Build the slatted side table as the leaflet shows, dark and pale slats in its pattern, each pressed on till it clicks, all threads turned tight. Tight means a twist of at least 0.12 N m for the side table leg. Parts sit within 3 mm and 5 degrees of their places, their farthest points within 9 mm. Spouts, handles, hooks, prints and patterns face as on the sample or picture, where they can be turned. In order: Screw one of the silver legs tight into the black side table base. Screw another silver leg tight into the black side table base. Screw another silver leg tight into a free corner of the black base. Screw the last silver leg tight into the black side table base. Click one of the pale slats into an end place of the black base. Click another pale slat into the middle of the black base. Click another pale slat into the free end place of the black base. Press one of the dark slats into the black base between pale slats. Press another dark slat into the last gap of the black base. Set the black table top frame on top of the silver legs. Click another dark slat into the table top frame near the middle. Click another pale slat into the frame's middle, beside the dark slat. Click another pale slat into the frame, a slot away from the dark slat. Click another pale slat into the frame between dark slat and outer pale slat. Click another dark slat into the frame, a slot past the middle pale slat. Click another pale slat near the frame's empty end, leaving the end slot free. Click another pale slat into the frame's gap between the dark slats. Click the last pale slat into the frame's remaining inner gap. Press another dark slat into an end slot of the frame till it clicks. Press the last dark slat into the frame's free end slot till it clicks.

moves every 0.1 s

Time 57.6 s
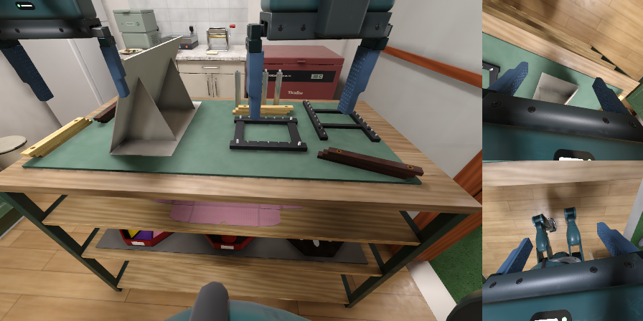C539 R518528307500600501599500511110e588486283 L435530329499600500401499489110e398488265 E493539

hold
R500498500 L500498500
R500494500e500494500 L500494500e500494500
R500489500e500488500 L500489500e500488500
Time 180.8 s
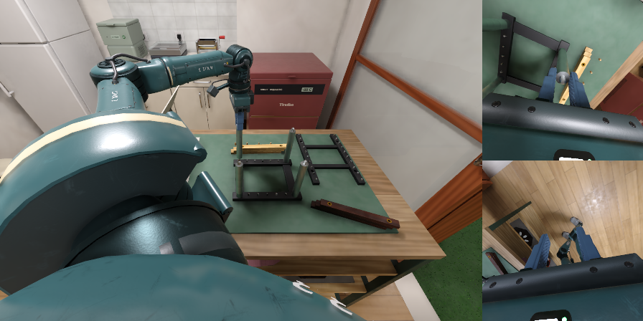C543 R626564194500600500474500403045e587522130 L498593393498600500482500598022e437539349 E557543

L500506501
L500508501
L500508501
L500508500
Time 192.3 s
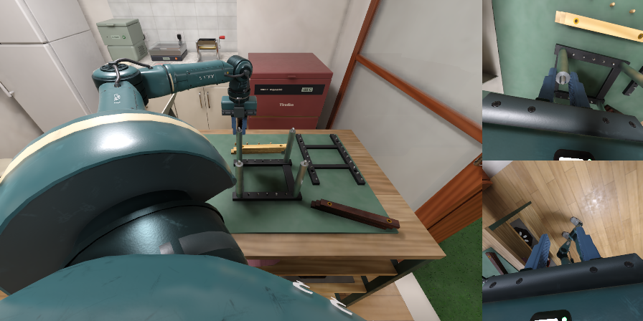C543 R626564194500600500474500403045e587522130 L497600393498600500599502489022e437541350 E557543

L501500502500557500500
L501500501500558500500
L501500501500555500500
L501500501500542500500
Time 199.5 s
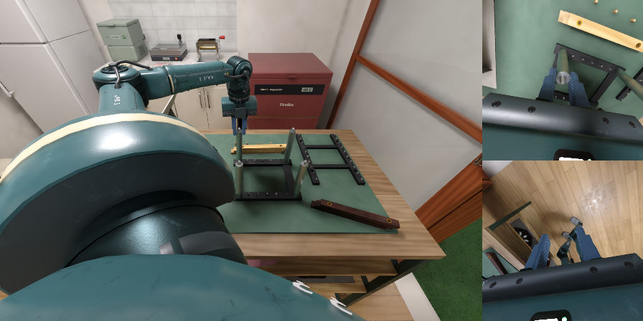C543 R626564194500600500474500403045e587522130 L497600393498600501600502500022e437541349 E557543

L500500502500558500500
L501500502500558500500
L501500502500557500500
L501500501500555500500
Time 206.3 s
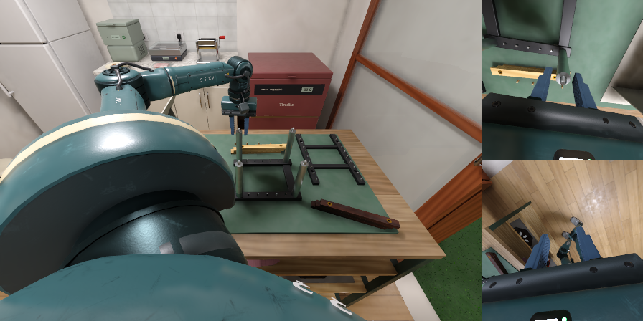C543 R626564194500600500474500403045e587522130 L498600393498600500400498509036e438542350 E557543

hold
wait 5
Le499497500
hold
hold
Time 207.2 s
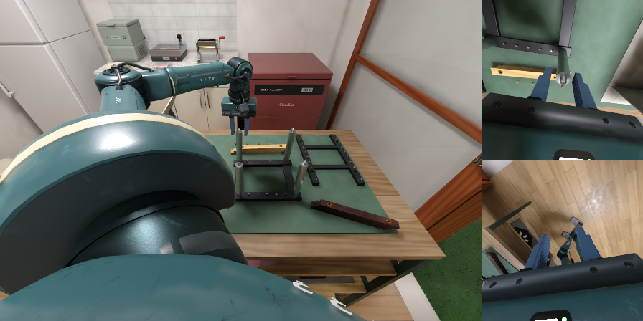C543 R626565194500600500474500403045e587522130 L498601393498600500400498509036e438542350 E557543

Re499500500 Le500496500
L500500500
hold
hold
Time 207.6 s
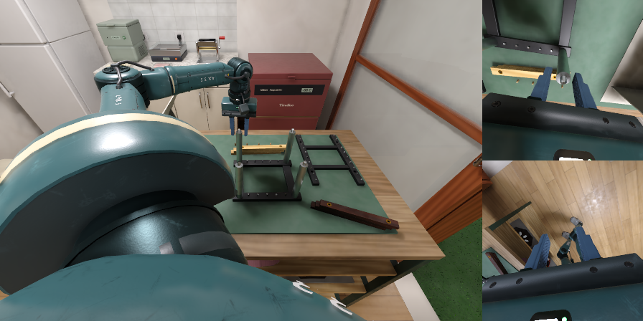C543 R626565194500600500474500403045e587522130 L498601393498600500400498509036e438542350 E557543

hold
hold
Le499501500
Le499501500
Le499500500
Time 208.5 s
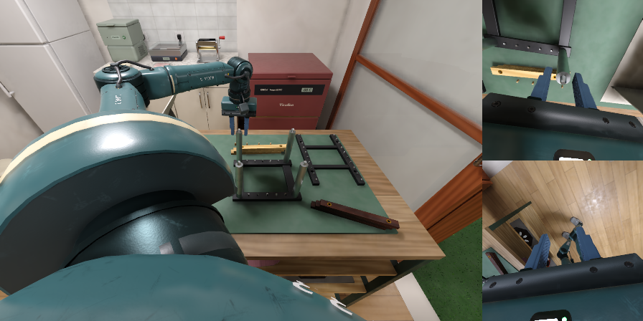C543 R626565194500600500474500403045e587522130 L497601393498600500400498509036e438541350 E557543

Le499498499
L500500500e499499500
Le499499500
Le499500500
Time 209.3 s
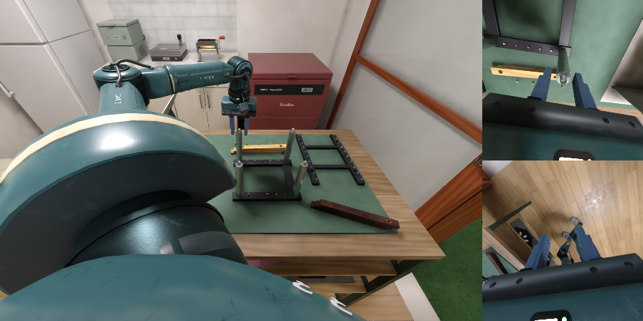C543 R626565194500600500474500403045e587522130 L498600393498600500400498509036e438541350 E557543

L500487500500500500510
L501473501500498500500
L507468505500488500500
L515472510500477500500
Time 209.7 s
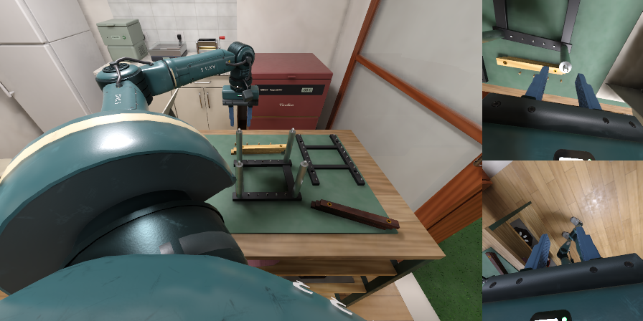C543 R626565194500600500474500403045e587522130 L499592394498600500400498502046e439541350 E557543

L522484515500466500500
L526497519500458500500
L527512520500455500500
L528522520500455500500
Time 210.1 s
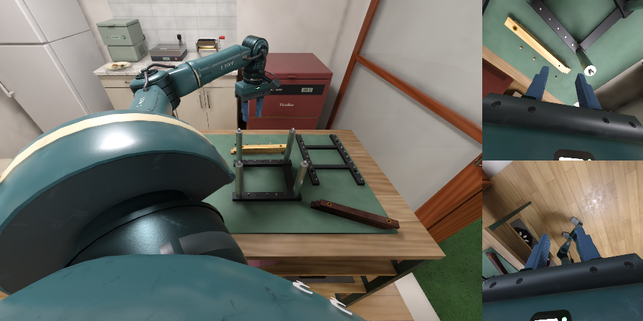C543 R626565194500600500474500403045e587522130 L509590401498600500415498447046e452545355 E557543

L528534520501455500500
L528542520501455500500
L527546520501455500500
L525544519501458500500
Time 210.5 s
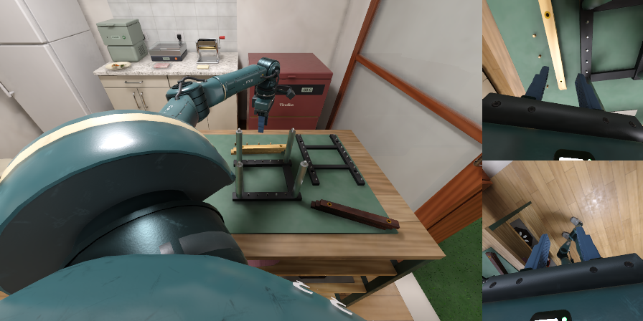C543 R626565194500600500474500403045e587522130 L522608410498600499472499404046e469552356 E557543

L520537515501466500500
L515527511501476500500
L507514506501487500500
L502504502
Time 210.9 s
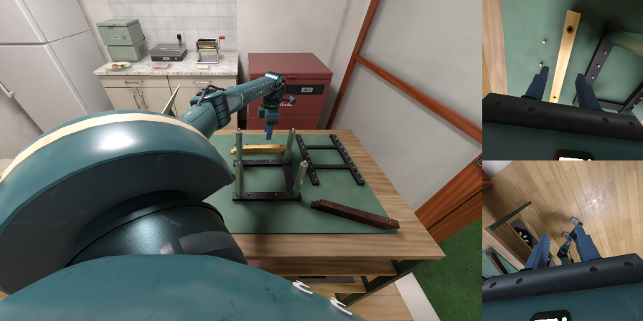C543 R626565194500600500474500403045e587522130 L527618414498600500501500400046e482556355 E557543

L500500501
hold
hold
L500510500500500500488
L499521499
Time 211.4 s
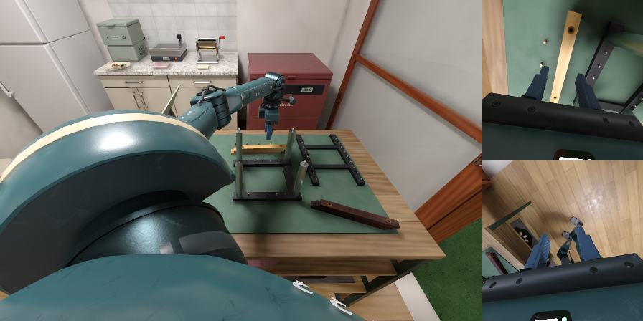C543 R626565194500600500474500403045e587522130 L527619414498600500502500400046e482557355 E557543

L498530499
L499531500
L499527500
L500521500
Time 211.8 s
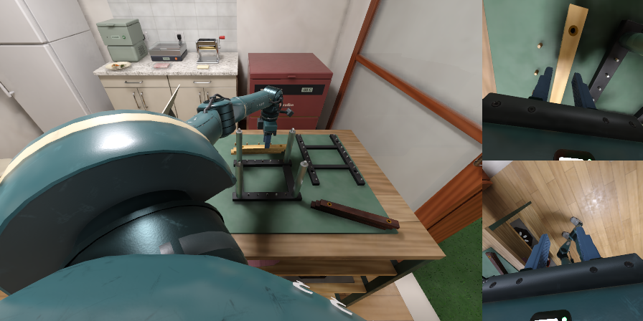C543 R626565194500600500474500403045e587522130 L526631414498600500502500400034e485561353 E557543

L500511500
L500504500
hold
L500500500500499500500
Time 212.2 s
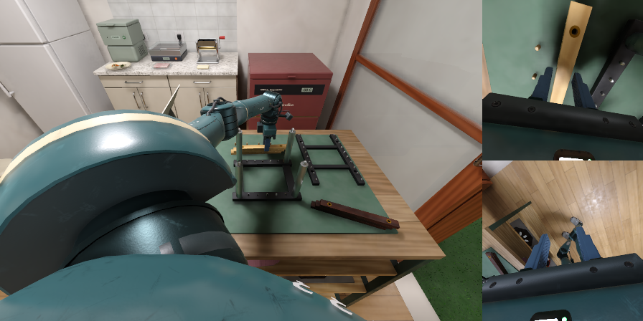C543 R626565194500600500474500403045e587522130 L526634414498600500502500400034e487562353 E557543

hold
hold
L500500500500500500466
hold
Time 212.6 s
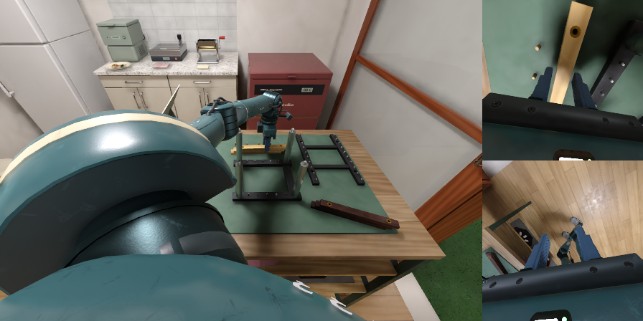C543 R626565194500600500474500403045e587522130 L526634414498600500502500400031e487562353 E557543

hold
hold
hold
hold
L498484499500502500500
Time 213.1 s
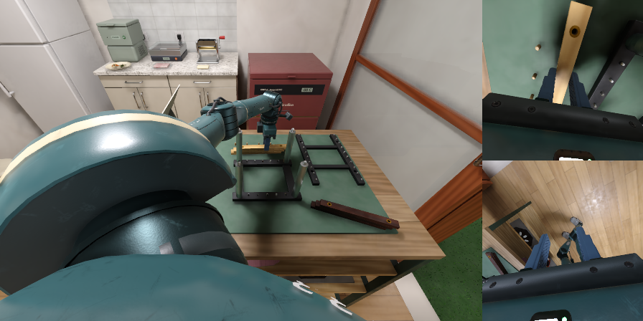C543 R626565194500600500474500403045e587522130 L526634414498600500502500400023e487562353 E557543

L494468497500505500500
L484454491500513499500
L476448484500520500500
L472444480500525500500
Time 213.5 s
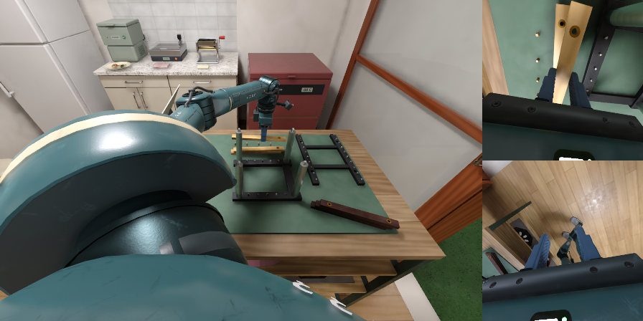C543 R626565194500600500474500403045e587522130 L521617410498600501485501401023e470556356 E557543

L474444478499527500500
L476444476499528500500
L479447475499528500500
L482459476499526500500
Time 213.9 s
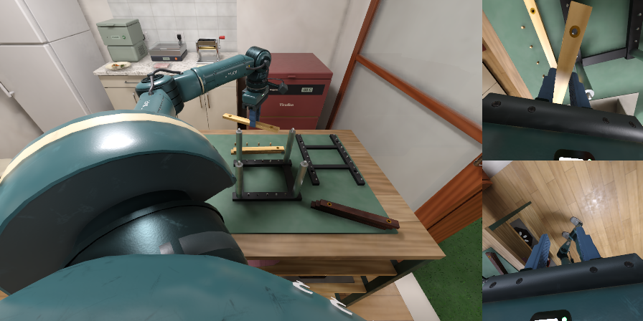C543 R626565194500600500474500403045e587522130 L511594401499600501448501414023e452547355 E557543

L486473477499525500500
L488487472499528501500
L489496465500533501500
L492500460500536500500
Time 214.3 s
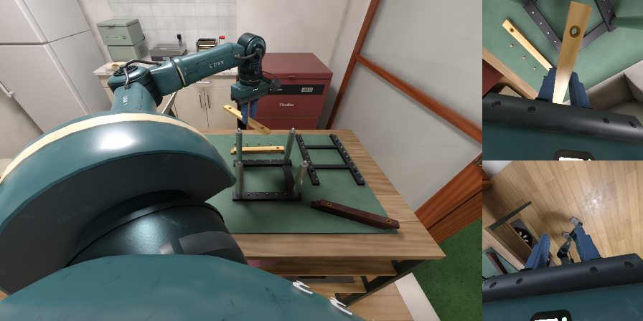C543 R626565194500600500474500403045e587522130 L505586389498600501418500443023e442542351 E557543

L495502457499537500500
L500510456499536500500
L504521459499532500500
L505539471499522500500
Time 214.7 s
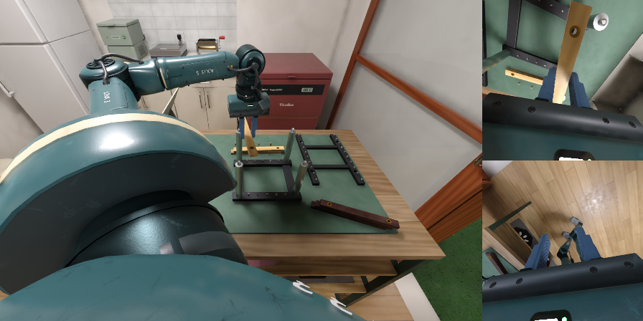C543 R626565194500600500474500403045e587522130 L504590371499600501400499491023e434538348 E557543

L503554485499511500500
L502562495500504500500
L501561499
L500550500
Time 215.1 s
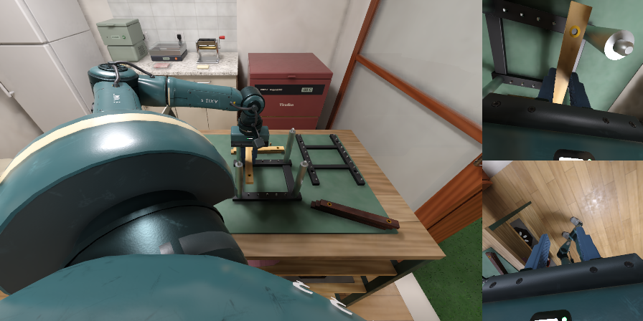C543 R626565194500600500474500403045e587522130 L505615367498600501400498502023e436541349 E557543

L500536500
L500519501
hold
hold
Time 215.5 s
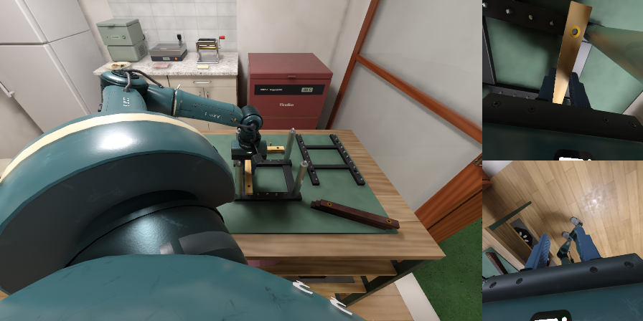C543 R626565194500600500474500403045e587522130 L505625367499600501400499501023e438544349 E557543

hold
hold
L500510499
L501519499
L500519499
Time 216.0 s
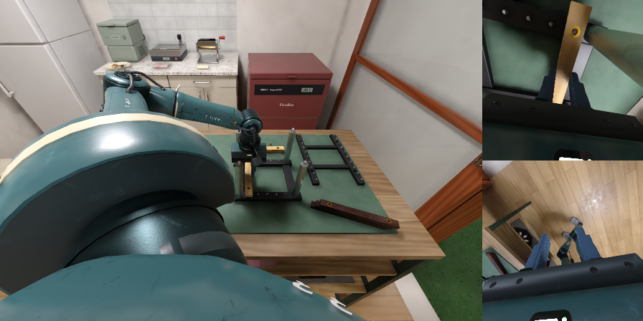C543 R626565194500600500474500403045e587522130 L505629367499600501400499501023e439545350 E557543

L500513500
L500510500
L500510500
L500506500
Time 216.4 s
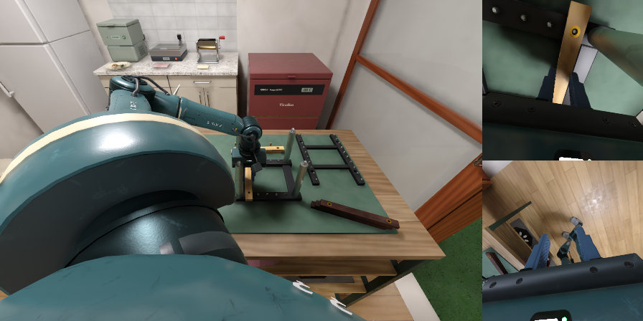C543 R626565194500600500474500403045e587522130 L505634367499600501400499501023e440547350 E557543

L500502500
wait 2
L500502500
L500505500
L500508500
L500510500
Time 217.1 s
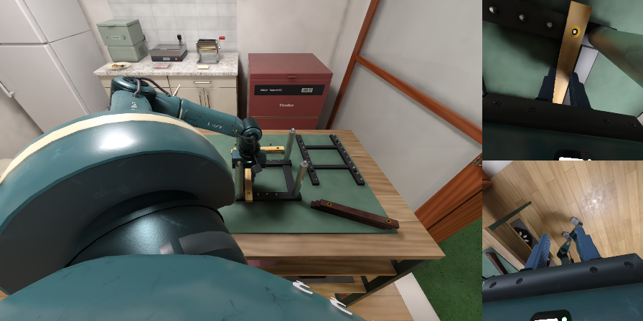C542 R626565194500600500474500403045e587522131 L505634367499600501400499501023e440547351 E557543

L500510500
L500511500
L500512500
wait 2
L500506500499501500510
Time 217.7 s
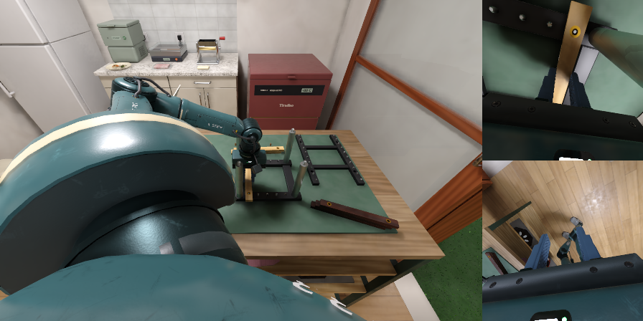C542 R626565194500600500474501403045e587522131 L505634368499600502400499501023e441548351 E557543

L500501500499501500508
L500498500
hold
hold
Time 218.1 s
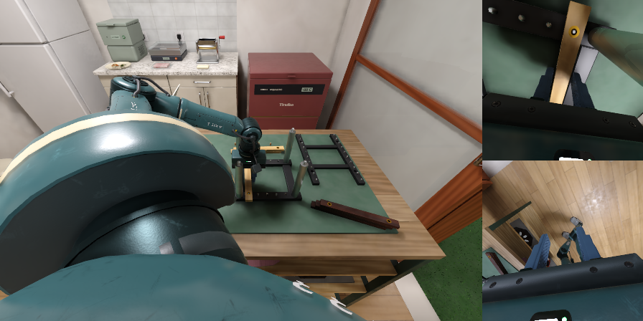C543 R626565194500600500474500403045e587522130 L505634367499600501400499502031e440547350 E557543

hold
hold
hold
hold
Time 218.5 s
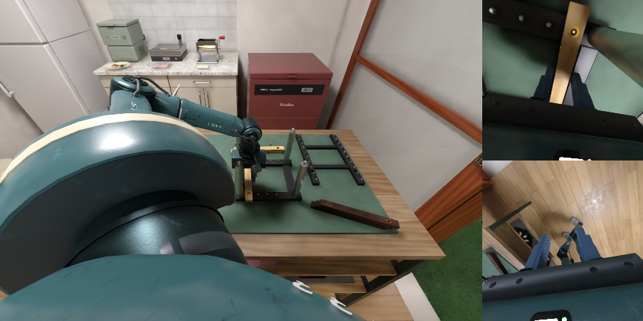C543 R626565194500600500474500403045e587522130 L505634367499600501400499502031e440547350 E557543

L501486501500499500515
L502470504500496500500
L504457513500488500500
L508453523500477500500
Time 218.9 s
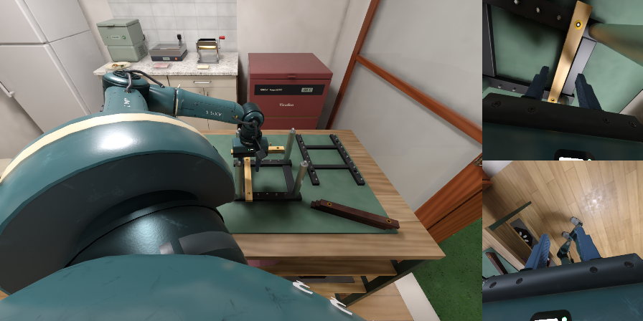C543 R626565194500600500474500403045e587522130 L506621371499600501401499490046e438544350 E557543

L513459535500466500500
L517469542499459500500
L518483547499455500500
L518495548500453500500
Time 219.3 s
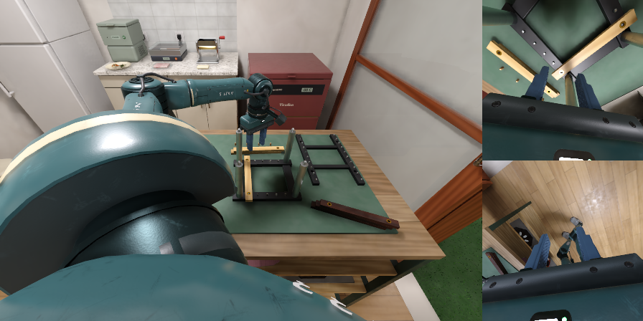C543 R626565194500600500474500403045e587522130 L513610388499600500424499435046e446548353 E557543

L518508548501453500500
L518519547501454500500
L517531544501457500500
L515538539501463500500
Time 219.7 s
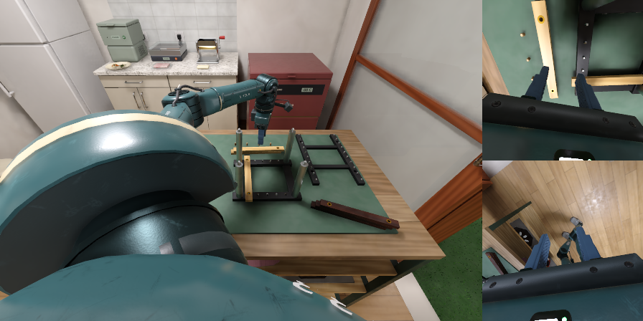C543 R626565194500600500474500403045e587522130 L521619407499600499480499402046e465556355 E557543

L511536529501473501500
L507528519501482501500
L503516510502491500500
hold
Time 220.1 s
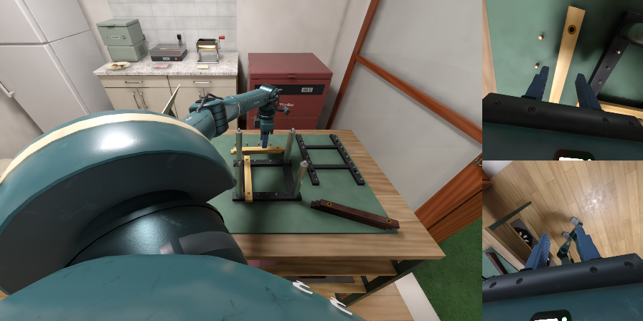C543 R626565194500600500474500403045e587522130 L523628413499600500503500400046e480561354 E557543

hold
hold
hold
Le500493503
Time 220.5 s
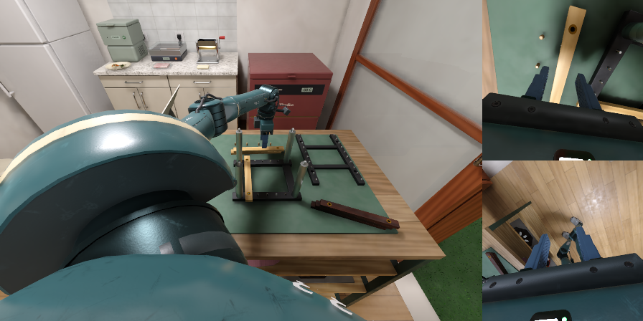C543 R626565194500600500474500403045e587522130 L523628414499600500502500400046e480561354 E557543

Le500489504
Le500488504
Le501489503
Le502489503
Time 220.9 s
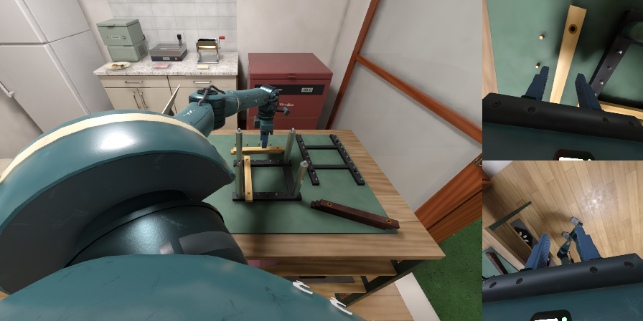C543 R626565194500600500474500403045e587522130 L523629414499600500502500400046e480557355 E557543

Le502489503
Le502490503
Le503490503
Le504490502
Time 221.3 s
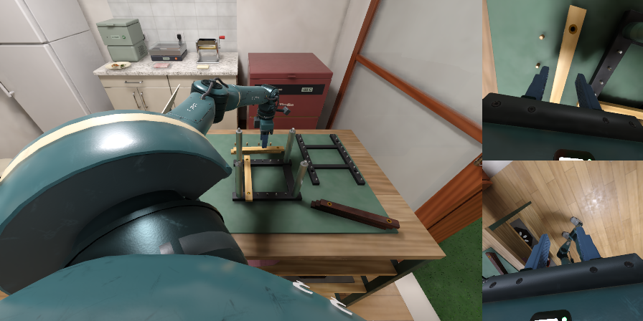C543 R626565194500600500474500403045e587522130 L523628414499600500502500400046e480551356 E557543

Le505489501
Le506489502
hold
L500500500e505492501
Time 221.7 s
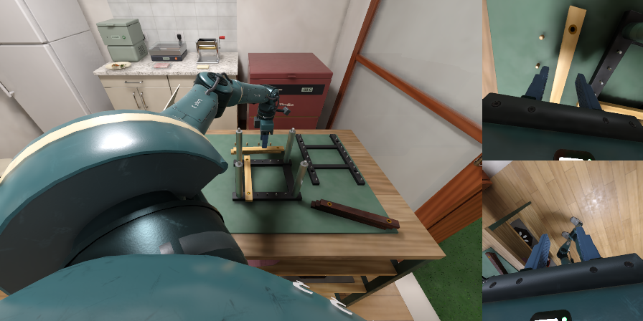C543 R626565194500600500474500403045e587522130 L523628413499600500502500400046e482548357 E557543

Le508489501
Le508488500
L500500500e508491500
Le509492500
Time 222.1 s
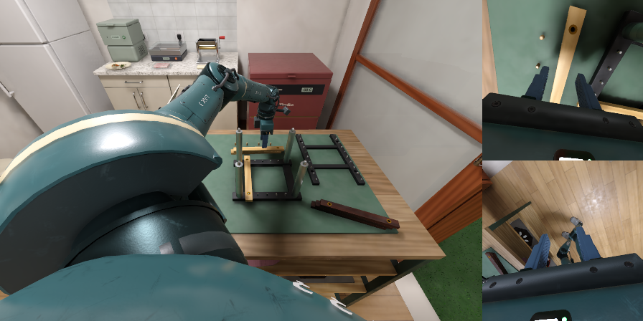C543 R626565194500600500474500403045e587522130 L523628414499600500502500400046e485543357 E557543

L499500501500499500500e510493500
Le505495499
hold
hold
L500500500
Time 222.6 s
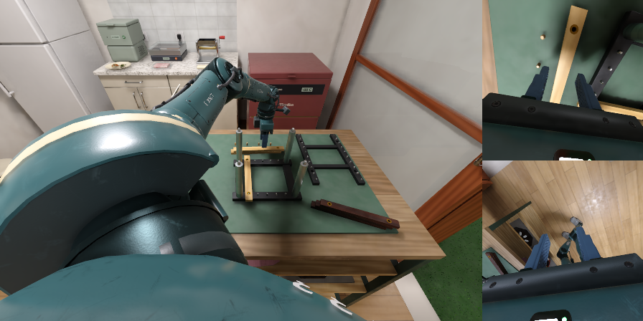C543 R626565194500600500474500403045e587522130 L523628414499600500503500400046e487541356 E557543

hold
L500501500500500500488
L500507499500501501500
L501516498
L501520498e504519499
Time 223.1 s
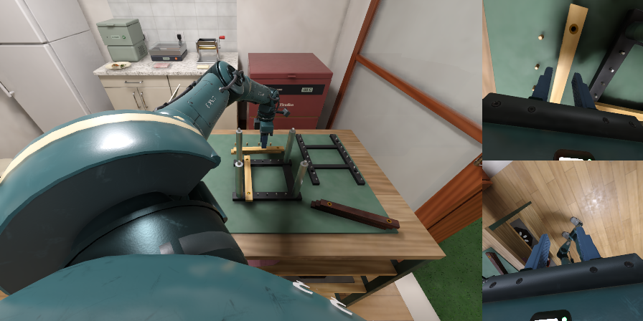C543 R626565194500600500474500403045e587522130 L523631413498600500502500400034e489543356 E557543

L500519500e503520498
L499512500e502513499
L500505500e501506500
hold
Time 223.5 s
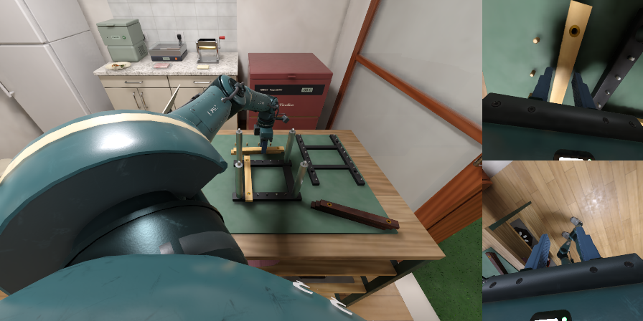C543 R626565194500600500474500403045e587522130 L523637413498600500502500400034e489549355 E557543

hold
L500499500499500500466
hold
L500500499500500500500
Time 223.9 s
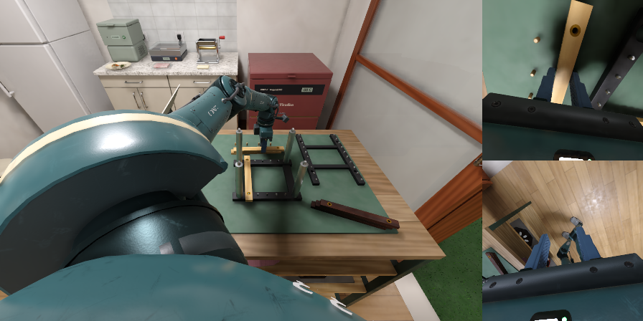C543 R626565194500600500474500403045e587522130 L523637413498600499502499400026e490550355 E557543

hold
hold
hold
L500485500
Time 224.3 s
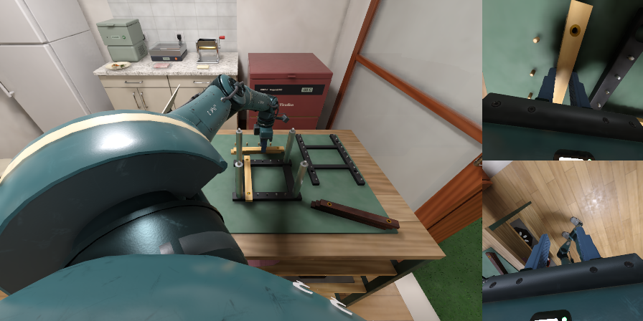C543 R626565194500600500474500403045e587522130 L523637413498600500502500400023e489549355 E557543

L500468498500502500500e480479506
L500451495500505500500e468475506
L500441492500508500500
L500436491500510500500
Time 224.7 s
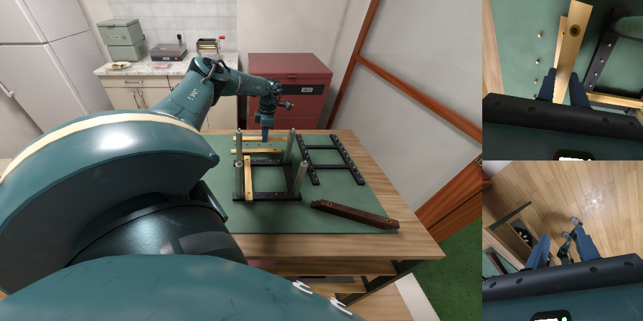C543 R626565194500600500474500403045e587522130 L523618411498600500495500400023e478539357 E557543

L500436489499511500500
L499438487499512500500
L499443485499514500500
L499461480499519500500
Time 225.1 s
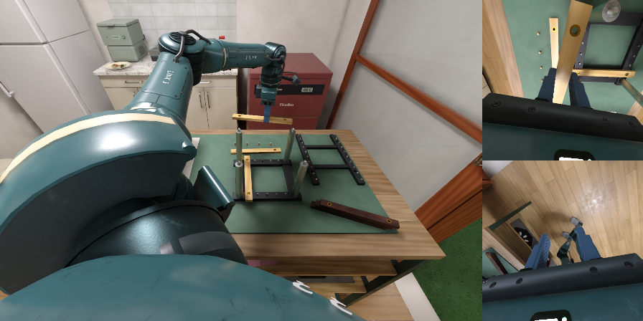C543 R626565194500600500474500403045e587522130 L523592406499600500478500403023e468528357 E557543

L500480475500524500500
L499497473500527501500
L499509471499528500500
L499526468499531500500e483507498
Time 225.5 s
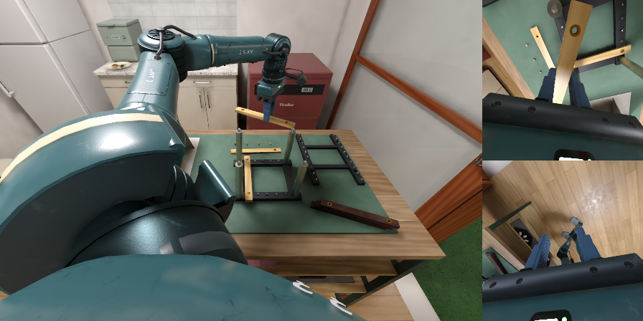C543 R626565194500600500474500403045e587522130 L523588397498600501447500415023e460528356 E557543

L499540465500535500500e485508498
L498547462499537500500e488513499
L498549462499537500500e488518499
L498549462499536500500e494516500
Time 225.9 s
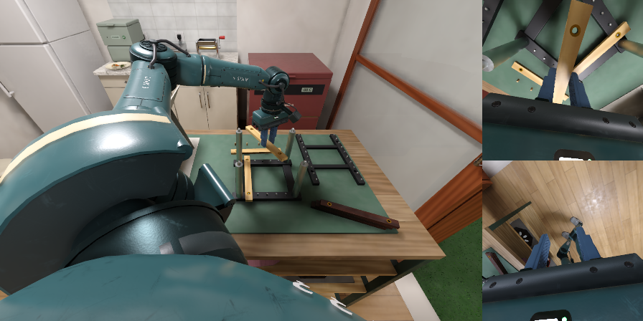C543 R626565194500600500474500403045e587522130 L522607380498600500409499458023e455533355 E557543

L499547464500535499500e498510500
L499538471500529499500
L499528480500520500500
L499515489499510500500
